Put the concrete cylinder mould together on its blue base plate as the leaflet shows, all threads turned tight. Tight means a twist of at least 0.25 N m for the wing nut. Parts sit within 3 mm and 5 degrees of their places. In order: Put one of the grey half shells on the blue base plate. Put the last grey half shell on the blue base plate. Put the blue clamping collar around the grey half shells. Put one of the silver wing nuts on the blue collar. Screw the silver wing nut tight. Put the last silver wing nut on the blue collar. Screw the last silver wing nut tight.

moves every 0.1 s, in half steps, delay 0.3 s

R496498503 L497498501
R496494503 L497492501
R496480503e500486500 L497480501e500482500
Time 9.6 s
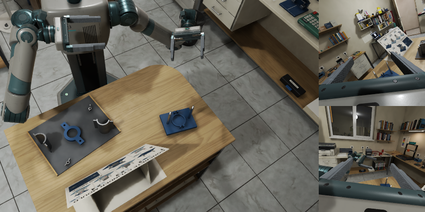C559 R461691443597507522522506403128e370756387 L553735453492507401406531510128e552808553

R497462501e500468500 L496460503e500464500
R497444501e500448500 L496444503e501446498
R496434503e501438498 L496432503e508436497
R496432503e501436498 L497432501e510436498
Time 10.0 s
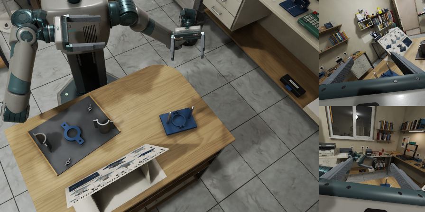C559 R461690443597507522522506403128e371755387 L553733453492507401405531510128e552807553

R497438501e500442500 L499438502e504440500
R497444501e500448500 L497444501e500446500
R497450501e499456502 L496450503e494452499
R495464502e498470504 L496462503e488464501
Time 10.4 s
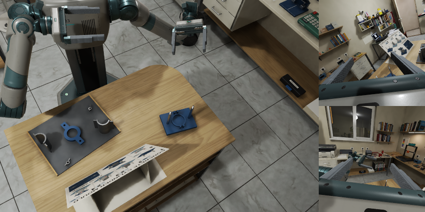C559 R461679443597507522522506403128e371745386 L553723453492507401405531510128e553797552

Re498486504
L497492501
hold
hold
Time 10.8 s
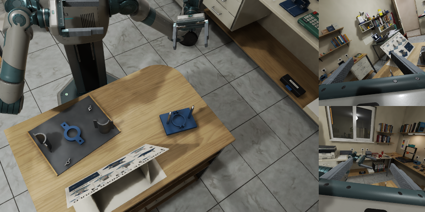C559 R461672443597507522522506403128e371736386 L553715453492507401405531510128e553789553

hold
hold
hold
B498492494
B495478483
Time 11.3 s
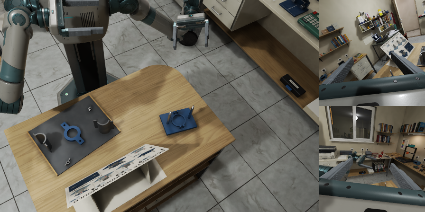C559 R461672443597507522522506403128e370736387 L554715453492507401405531510128e552788553

B490462471
R479496499 B488452464
B487450463
B489457468
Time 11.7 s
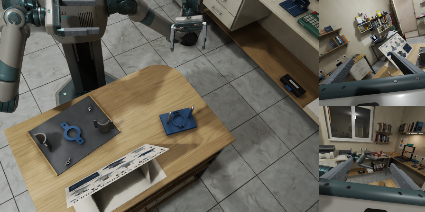C559 R455672441598508519519506402128e364736387 L547716449489507401406530513128e548788550

B492471478
B497488490
hold
hold
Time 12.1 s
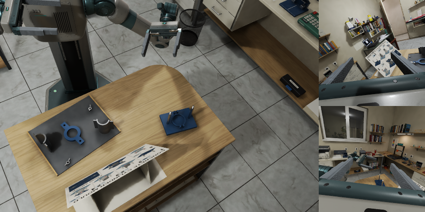C559 R423671438599506510509506401128e330736393 L516714436479507402408532522128e530788536

hold
hold
hold
hold
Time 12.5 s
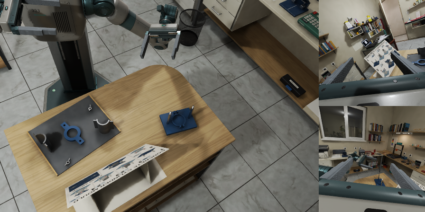C559 R424672437599507509508506401128e326736395 L517716435478507403408531523128e527788534

hold
hold
hold
hold
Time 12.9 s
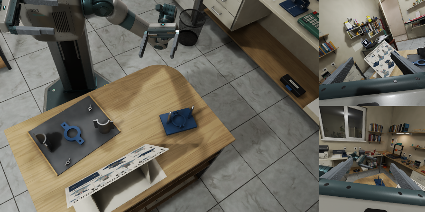C559 R422672438599507509508506401128e325736395 L515715435478507403408531523128e527788534

L496498498
L497502479503498499500
L497510450507496499496
L496518416512494499500
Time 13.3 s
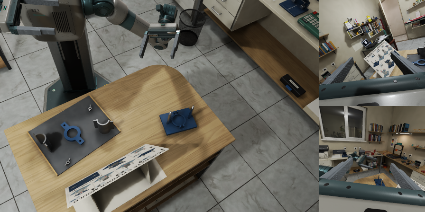C559 R423671438599507509508506401128e325736395 L516715435478507403408531523128e527788534

L493524390514490498497
L492528374516488499500
L488530368519486498500
L483534368519486498500
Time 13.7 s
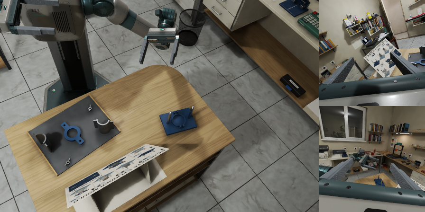C559 R423672438599507509508506401128e325736395 L515717426480511403407530522121e530785532

L478536370521486499496
L475538377521486499500
L471538384522484500497
L463542392522484500500e503462364
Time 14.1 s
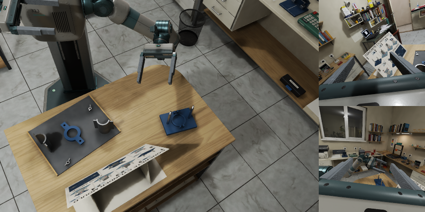C559 R423672437599507509508506401128e325736394 L513723403488522403406529519117e540774521

L454544396524482500500e478484346
L441548401526482501500e455502330
L427550403529480505500
L412554411531480506495
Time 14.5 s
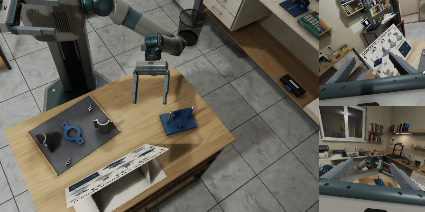C559 R423672438599507509508506401128e325736394 L509730383496534406405527514115e545764502

L398554422531478506500
L388552438531478506500e417476349
L380550449531478506500e431450367
L379548462530478508495e442430384
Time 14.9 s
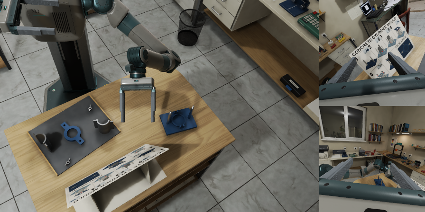C559 R423672437599507509508506401128e325736394 L497740367506550413403523507110e536764474

L373548475529478509500e439426391
L368546488528478511500e436424398
L366542498526480510500e430424405
L364540506525480512495e427424412
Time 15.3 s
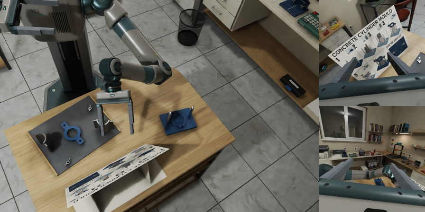C559 R423671437599507509508506401128e326735394 L477749358514564425402519498105e523758450

L363538512523482511500e422426418
L363536519523482513500e416428425
L362534525523482513500e416424431
L361532527522482515496e410426437
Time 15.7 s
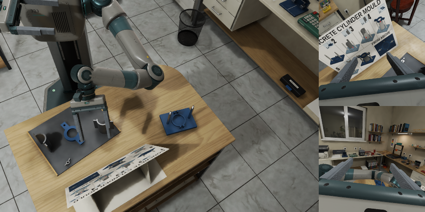C559 R423672437599507509508506401128e325735394 L455756357519576437402514488100e512745434

L361530531522482515500e411422444
L360530533519484516497e408428452
L361528536519484516500e407422458
L366528535517484515500e406422464
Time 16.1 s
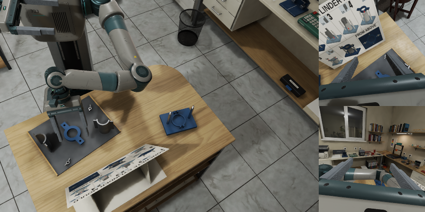C559 R423672437599507509508506401128e326735394 L432763360519584450403509478096e497732421

Re499506502 L373524534517484515500e407422471
Re499508502 L390520530514486513497e419440479
L415514524510490511500e434470486
L446510516507494508500e461496493
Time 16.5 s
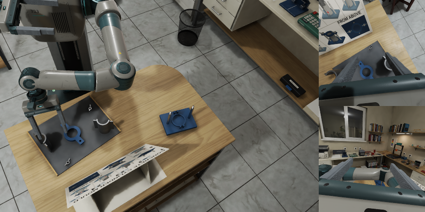C559 R422672437599507509508506401128e326735394 L409768366517590461405504469093e481719413

L473506509e479504497
hold
L498500504
L499494502499500502500
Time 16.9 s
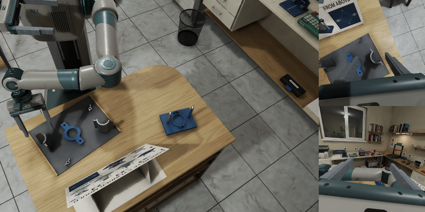C559 R422671437599507509508506401128e326736395 L395771369514594467407501464090e468712411

hold
L501500503499500502485
L503510504
L506524505500500500463
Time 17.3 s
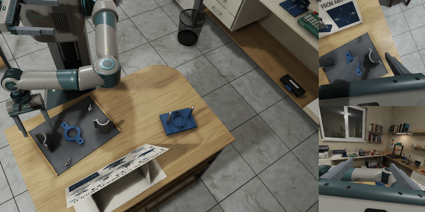C559 R422671437599507509508506401128e326735394 L394771369513594468407500463090e467712410

L509538509
L511548510500500500486
L510554507
L509556504
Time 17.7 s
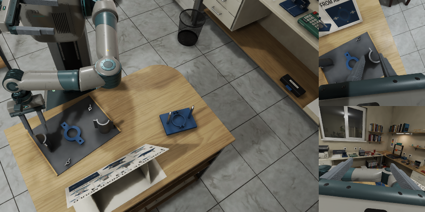C559 R422671437599507509508506401128e326735394 L394773370513594468407500463048e468713411

L509554495
L509552491
L509546486
L508538488
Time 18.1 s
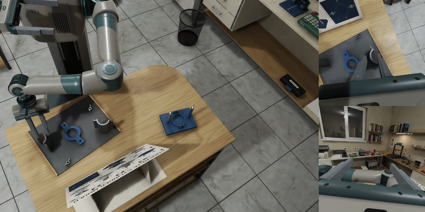C559 R422671437599507509508506401128e326735394 L396783370513594468407500463034e470718411

L505524494
L504510497
hold
L501498503499500502466
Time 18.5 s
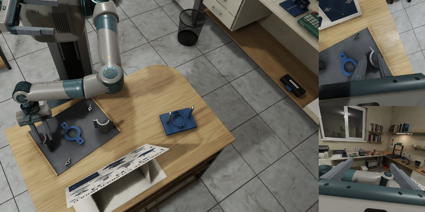C559 R422672437599507509508506401128e326735394 L397791368513594468407500463034e470723411

hold
L501498503
hold
hold
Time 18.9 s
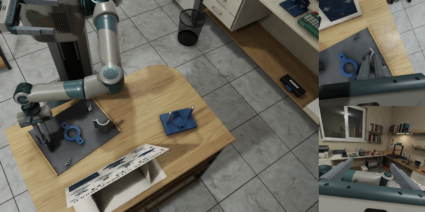C559 R422671437599507509508506401128e326735394 L397791368512594468407500463012e471724411

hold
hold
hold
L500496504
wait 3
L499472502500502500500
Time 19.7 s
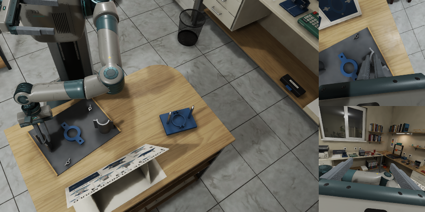C559 R422672437599507509508506401128e326735394 L397791368512594468407500463012e471724411

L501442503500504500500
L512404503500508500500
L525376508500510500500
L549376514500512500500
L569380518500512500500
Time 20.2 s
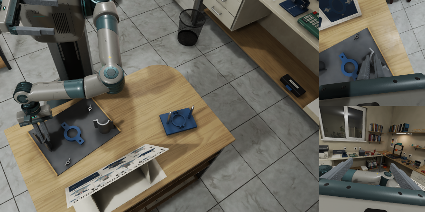C559 R422672437599507509508506401128e326735394 L397789368512594468407500464012e471723411

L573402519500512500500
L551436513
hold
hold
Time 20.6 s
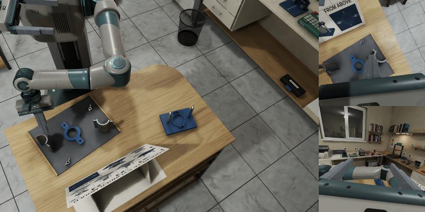C559 R422671438599507509508506401128e326735394 L403769369510594466404499470000e479711413

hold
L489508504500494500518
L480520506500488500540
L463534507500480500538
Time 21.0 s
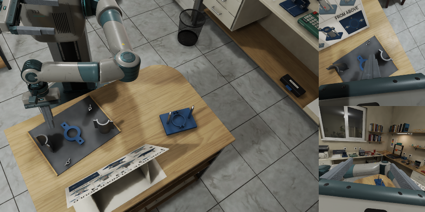C559 R423672438599507509508506401128e326736394 L410761371508594466403499474000e486707415

L452544508500476500538
L447548508501474498500
L450548507501474498512
L459538507500478500500e442514488
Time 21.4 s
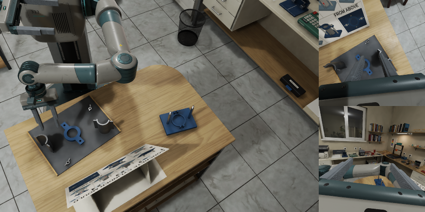C559 R423671438599507509508506401128e326735394 L407764371510594467405499468050e482708414

L469528505500484500500e461504493
L482514505e478498496
Le492500498
hold
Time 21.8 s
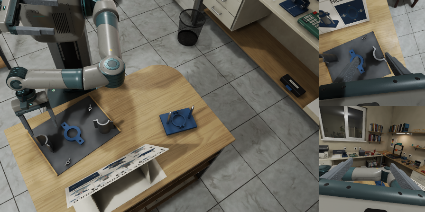C559 R422672437599507509508506401128e326735394 L398772372516594470411500455090e471713411

hold
hold
hold
L503506499500500500485
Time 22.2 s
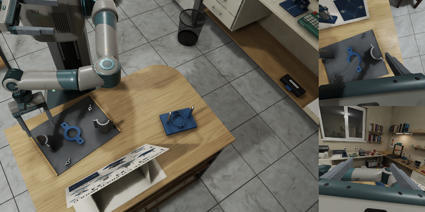C559 R422671438599507509508506401128e326736394 L396774372517594470413500451090e468712410

L504516497500498500460
L507528495500498500473
L509536491499498502484
L510542489
L508544488
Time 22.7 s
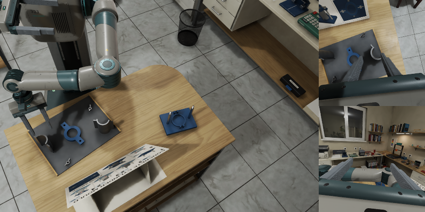C559 R422671437599507509508506401128e326735394 L396775372517594470413500451050e468713410

L508546488
L508548488
L510546489
L510538489
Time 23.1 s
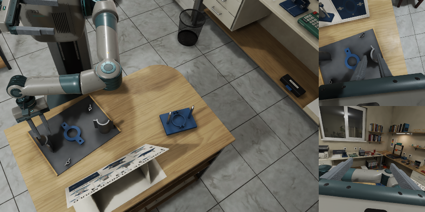C559 R422672437599507509508506401128e326735394 L398782370516594470413500451034e469717411

L508524493
L504512497
hold
L501498503498500499466
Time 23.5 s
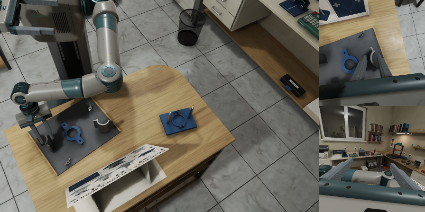C559 R422672437599507509508506401128e326735394 L399790368517594470413500451034e469722411

hold
hold
hold
hold
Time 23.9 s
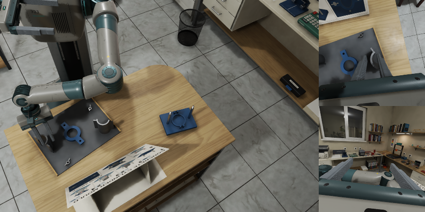C559 R422671437599507509508506401128e326735394 L399791367517594470413500451020e470723411

hold
L501472503500504500500
L501444503500508500500
L510404503500512500500
L523378509500514500500
L547368513500516500500
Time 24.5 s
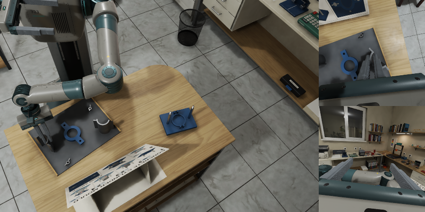C559 R422672437599507509508506401128e326736394 L399790367517594470413500452012e470723411

L564372519499516502500
L581382521499516502500
L591390523500516500500
L605406526500518500500e606450546
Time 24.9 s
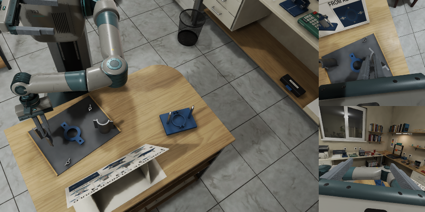C559 R422671437599507509508506401128e326735394 L404771368514594469409500459012e474712412

L617424529500518500500e617464556
L629452533500518500500e626480567
L634474535500516500500
L638490535500516500500
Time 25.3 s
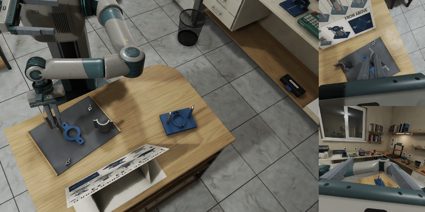C559 R422672437599507509508506401128e326735394 L419754372510594468405500469012e490702417

L638496535500516500500
L638498537500516500500
L638500537500516500500
L638500537500516500500
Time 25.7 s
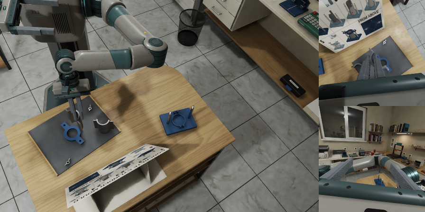C559 R423672437599507509508506401128e326735394 L442750377507594466402499478012e512700429

L638498537501516498500e598516615
L636498536500518500500
L636498536500516500500
L634498535500516500500
